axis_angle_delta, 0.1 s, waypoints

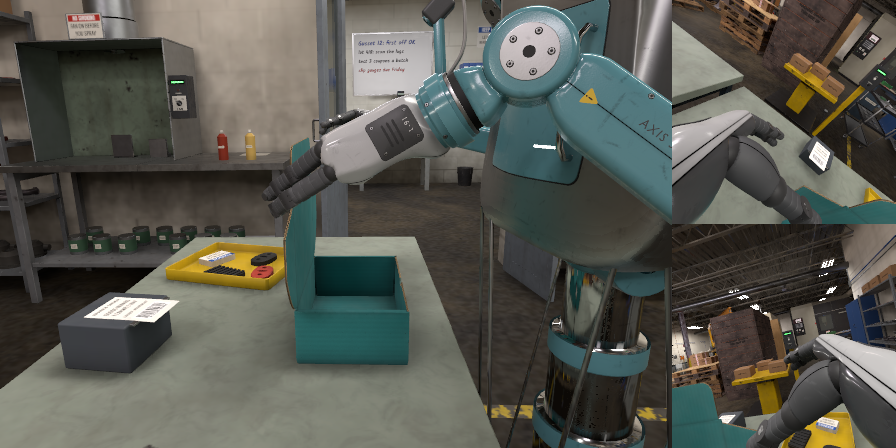R 295 -440 309, 61 68 -39, 78 -46 42, 96, tips 15 -12 123, 21 106 124, 4 106 125. L 396 70 303, 34 -84 -42, -82 -48 30, 96, tips 15 12 123, 21 -106 124, 4 -106 125. Base. Camera 434 547 370, -11 -96 -25, -99 12 -2

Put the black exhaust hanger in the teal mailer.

right position: 0.0 -0.1 0.0
left position: 0.0 -0.1 0.0; rotation: 0.83 -0.07 0.55 0.1
base: -1.5 -1.9 2.3
